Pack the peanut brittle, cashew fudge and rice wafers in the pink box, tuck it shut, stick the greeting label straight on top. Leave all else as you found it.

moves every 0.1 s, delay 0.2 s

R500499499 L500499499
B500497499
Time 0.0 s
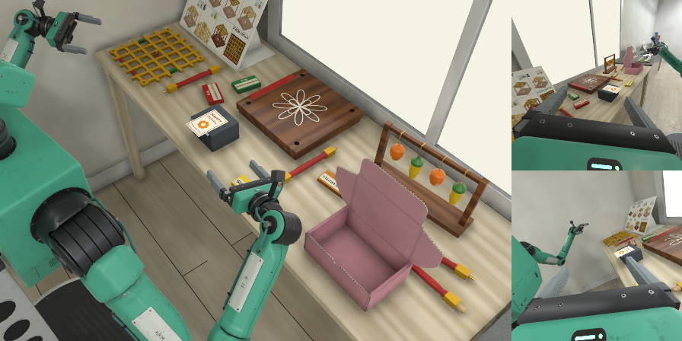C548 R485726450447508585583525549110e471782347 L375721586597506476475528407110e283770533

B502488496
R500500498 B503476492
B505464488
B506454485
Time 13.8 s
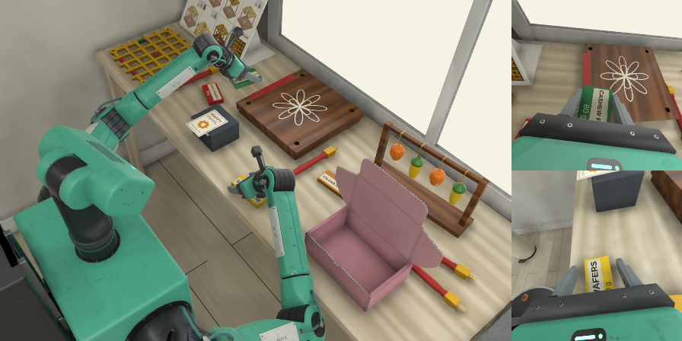C548 R489789491452567556576500565074e526784374 L501754578564569533546500411054e392755519

hold
hold
hold
hold
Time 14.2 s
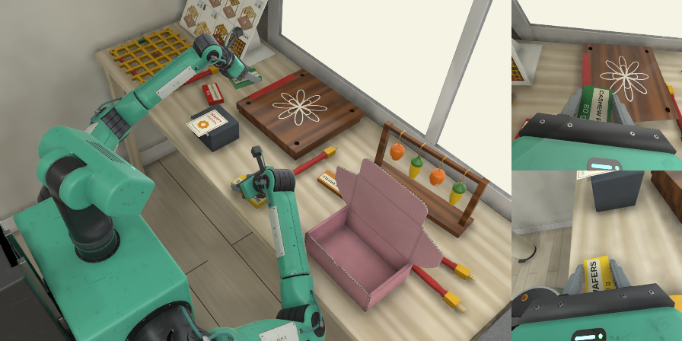C548 R489789492452567556576500565047e526784374 L501754578564569533546500411054e392755519

hold
R499488499500500500490 L503497484
R501477498500501500500 L507496469500499501500
R509466491500505500500 L510496455500498501500
R519463483500509500500 L512495447500498501500
R530465475500513500500e517496483 L514495443500497501500
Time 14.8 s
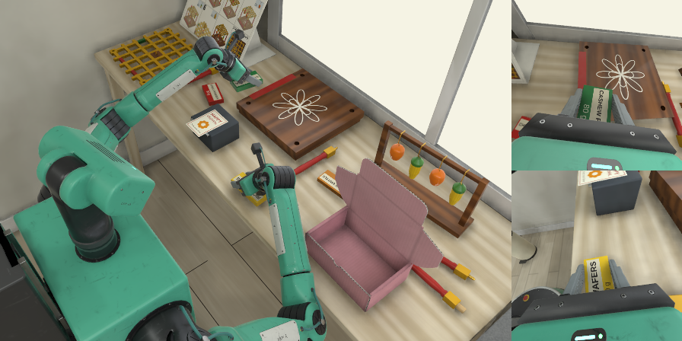C548 R489783491453567557577501564047e529781375 L503753570563570534547500412054e391756519

R538470469500516500500e518499476 L514495442499496501500
R541475466500517500500e518500471 L514495443499496501500
R542477466500518500500e518499471 L513495443499496501500e524511495
R542480465499518500500e517499470 L513495443499495501500
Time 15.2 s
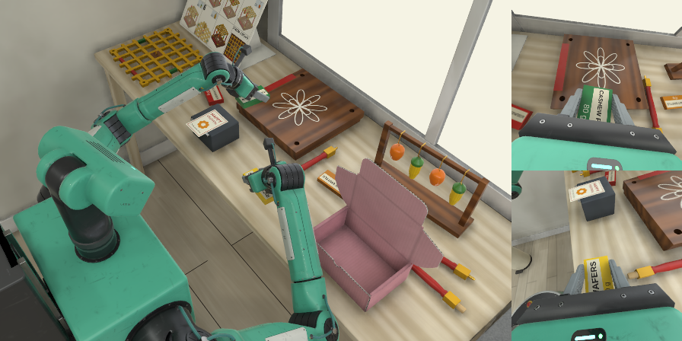C548 R503770481465567565588500547047e536780365 L508752546561571536551500414054e396759517

R543481463499518501500e516499469 L514496442499494501500
R544483462500518501500e514498468 L514494442500494501500
R543486461500518500500e513498467 L514494442500494501500e534491499
R542489460499517500500e511498466 L514494443499494501500e532476505
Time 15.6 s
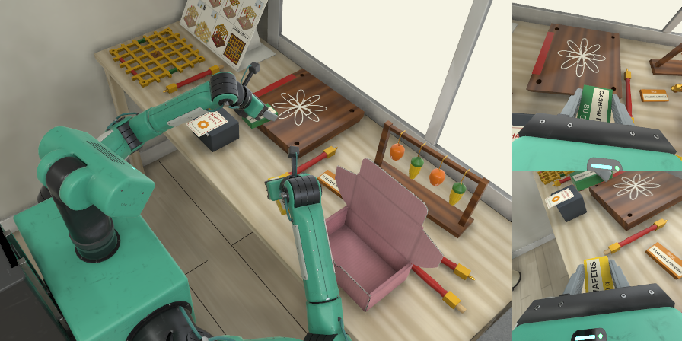C548 R520762466482567572597502523047e543780352 L513750523557572540557500418054e408763515

R542493458499517500500e509499464 L514494444499494501500e533468507
R542497456499518500500e507501461 L515495443499495501500e538466504
R541500456499517500500 L516495443500496501500e541465501
R541502456499516501500 L517494444500497501500e543464497
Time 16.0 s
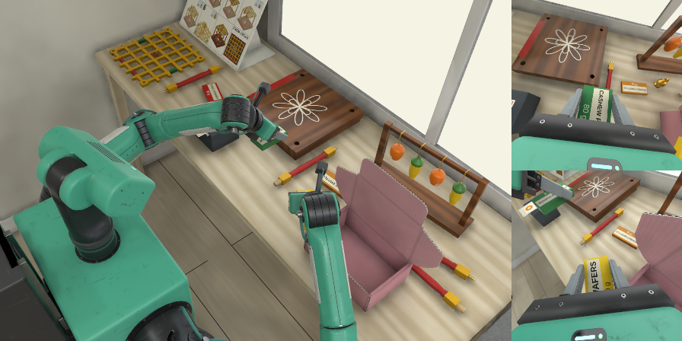C548 R538758449501568573600502497047e546780336 L519749499553573544564500423054e422752516

R541503456499516501500 L518494444499497501500e547459492
R541502457498516500500 L518494444e546459488
R541501457498516500500 L520495444499499501500e546457484
R542500457498516500500 L522496446e546456478
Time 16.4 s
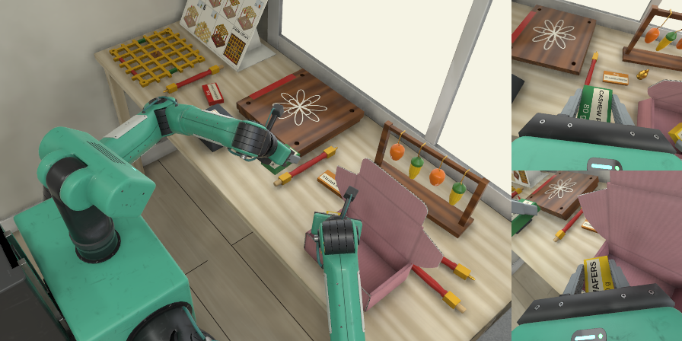C548 R555759431517569570597503474047e547780319 L526747476549574546568501427054e441735513

R542501458498516500500e498495479 L525498447500500500500e544454474
R542500459498516500500e500493469 L528500449e541454470
R543500458499516500500e499490467 L532503451499502499500e539458465
R543499457499516500500 L535505454499503499500e536476464
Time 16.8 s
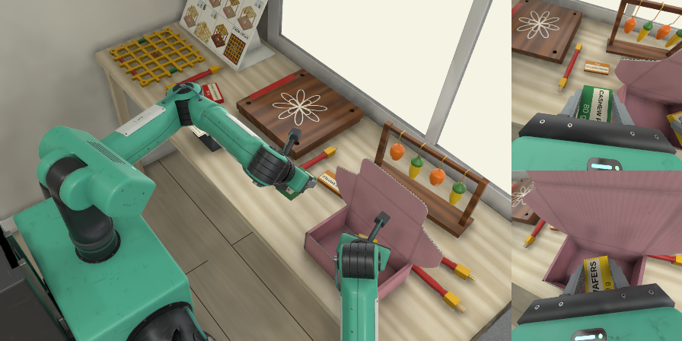C548 R572759413532571563588502453047e546777305 L535747453548574547569501427054e460716502

R541500459499516500500 L538509458500504499500e534494463
R541500459498517500500 L542512462500505499500e531507464
R540499460498517500500 L544513466500506499500e528509464
R534499465499514500500 L543516473499506500500e523513468
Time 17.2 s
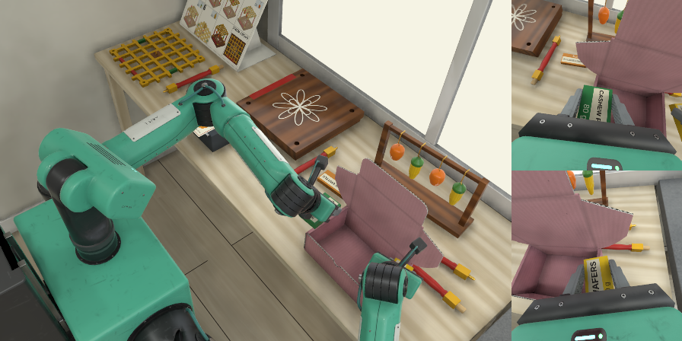C548 R590760395545572553575502434047e545773292 L551750435550574545566501425054e474710486

R526498473499511499500 L540518482500504499500
R514498485499507499500 L530516494500503499500
R504498495 L518512503
hold
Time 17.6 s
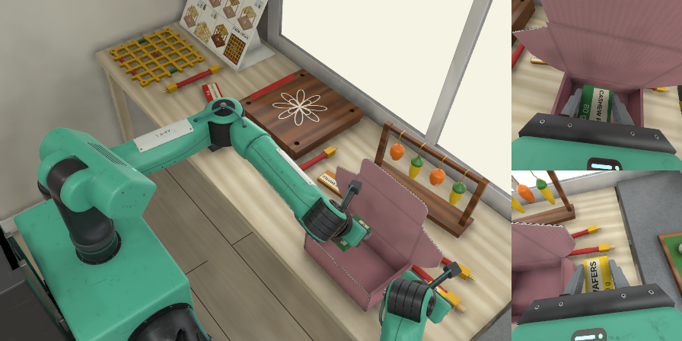C548 R604760382554573542561500421047e544771287 L568758424553574542561501421054e482714474

L501501503
R498499500
L499499500
hold
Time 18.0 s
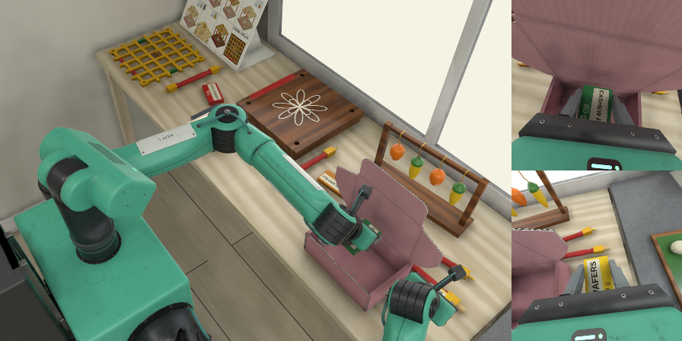C548 R604760381555573541560500420047e544771287 L572760425554574541560500420054e482716474

hold
R498498501 L498499501
R497498502 L497499502
hold
hold
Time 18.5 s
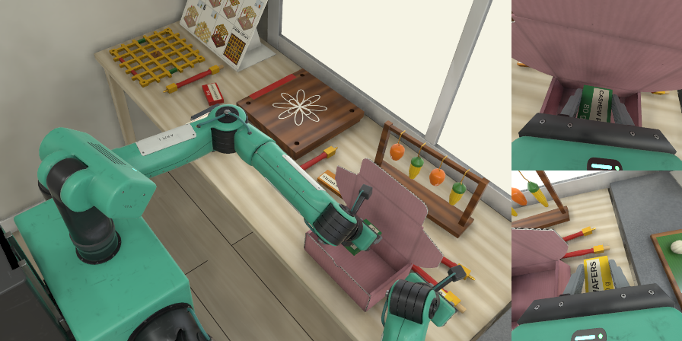C548 R604760381555573541560500420047e544771287 L571760426554574541560500420054e482716475

hold
L504507502500500499500
L510516505501501498500
L511525506
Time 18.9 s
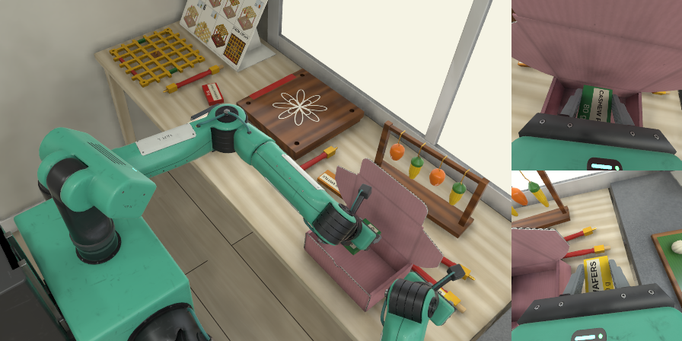C548 R604760382555573541560500420047e544771287 L572761426554573541560500420054e482716475

L508528505
L504531502500500499500
L500531501
L498531500
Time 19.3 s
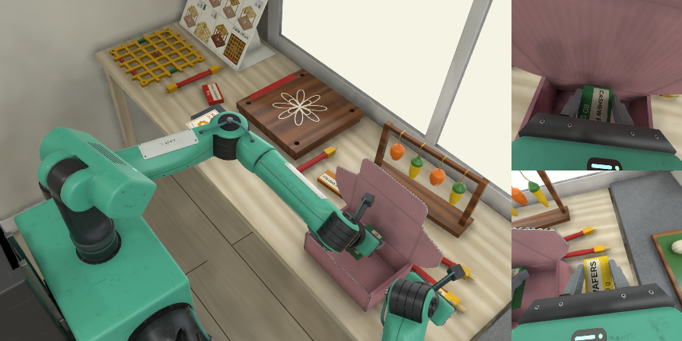C548 R604760382555573541560500420047e544771287 L576773428555572541560500420054e483723473

L498531501
L499527500
L499520500
L498510500
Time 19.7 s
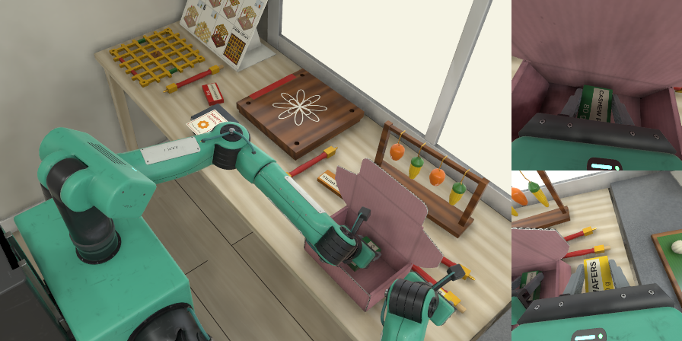C548 R604760382555573541560500420047e544771287 L576786428556572541560500420054e483730472

L498502500500501499515
L499499500
L499499500500500500500
hold
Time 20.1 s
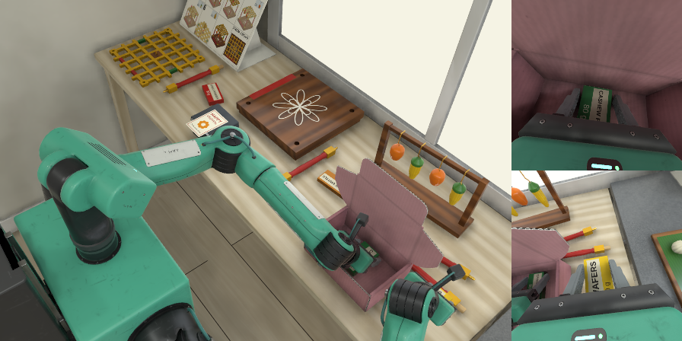C548 R604760382555573541560500420047e544771287 L576789428557572541559499419069e482732472

hold
hold
L498488500
L496477499
L494463498500502500500
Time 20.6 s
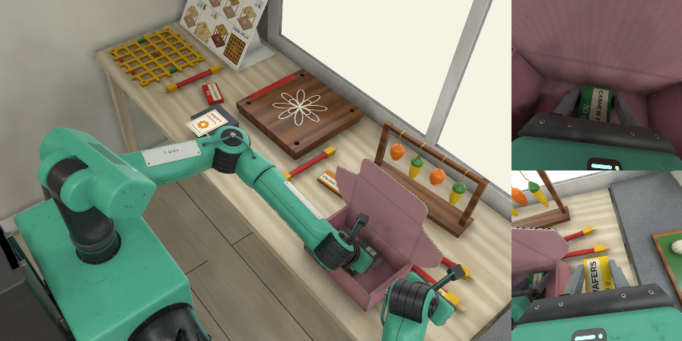C548 R604760382555573541560500420047e544771287 L576789428556572541559500419069e482731472

R497498501 L491455498500505501500
R490498506 L486450500500510503500e492468518
R482498513 L481448502500515505507
R472498521 L479448505499518506500
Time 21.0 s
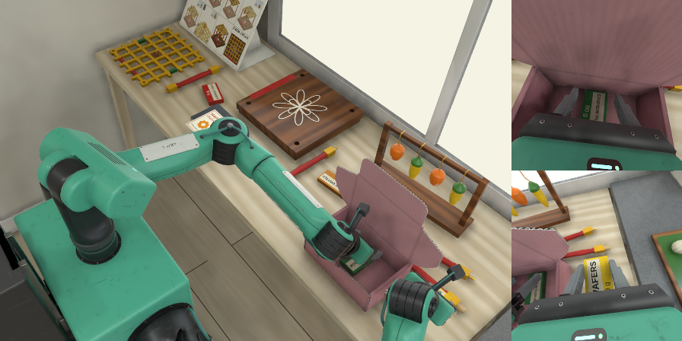C548 R603760382555573541560500420047e544771288 L573773427557572538555500417069e481721477

R464497527500501500500 L478449506499518506500
R461496532501501500500 L477452510498519506500
R463496535 L477456515497519505500
R465496538e513497532 L478462523497519504500
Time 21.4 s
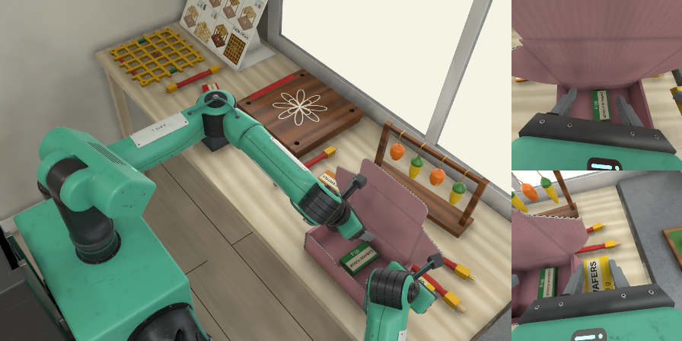C548 R591759391555572541559500420047e546774297 L565752429559577523533504406076e472709490

R466496540500500499500e520483527 L479467530497519503500
R468497540e523475524 L479475538496519502500
R470498540e521475527 L480480544496519501500
R476501539501499500500e514482530 L481486549496519500500
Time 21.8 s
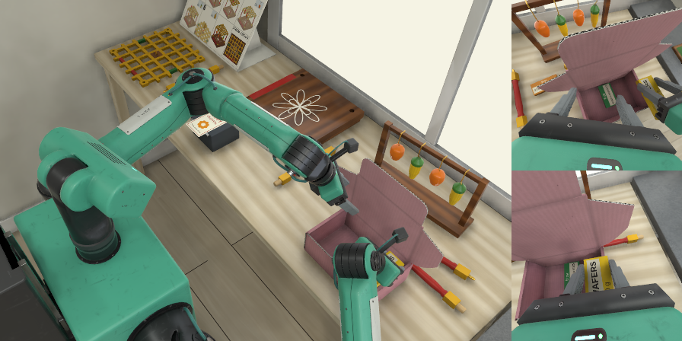C548 R578758407557571541559500419047e553769310 L556737439559580504506501400076e456706504

R485505534e510487526 L484492550496518499500
R496508524e505493517 L487499549496519497500
R503506512e501499507 L491504547496519496500
R503503504e499501502 L497510543497518494500
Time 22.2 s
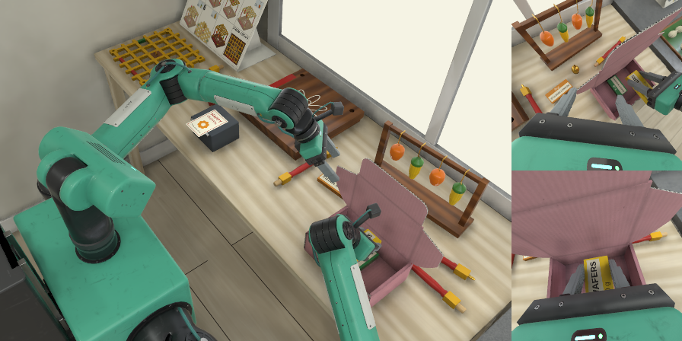C548 R570760422557571542559500420047e558763320 L550732460558580484479496402076e439712516

R501501500 L502517538497518492500
L506526534498518491500
L510531531498517491500
L513535531498517492500
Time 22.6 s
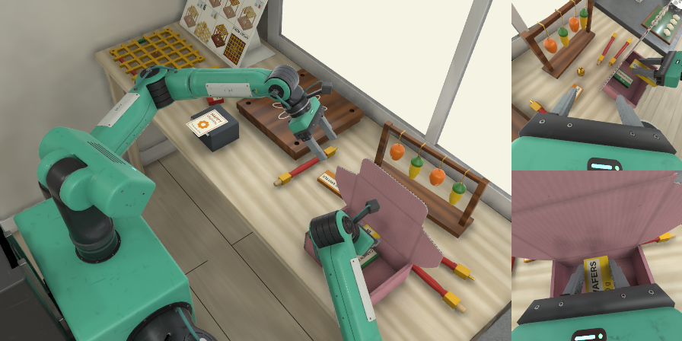C548 R571762424556571542560500420047e558763320 L550737477559573464454494412076e430724520

L513536530499517493500
L511531526499515495500
L507523520500511497500
L503512510500506498500
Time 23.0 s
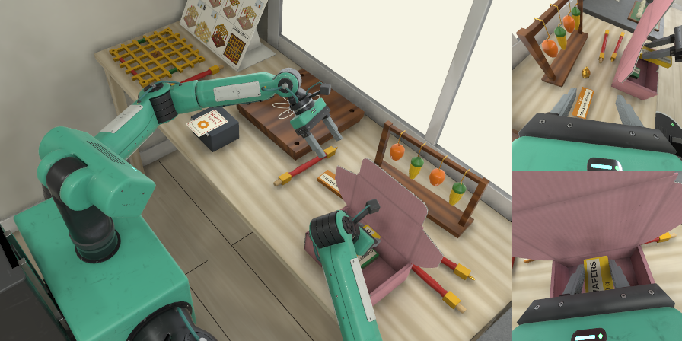C548 R571762424556571542560500420047e558763320 L555752491556565449434498425076e434735517

hold
hold
hold
hold
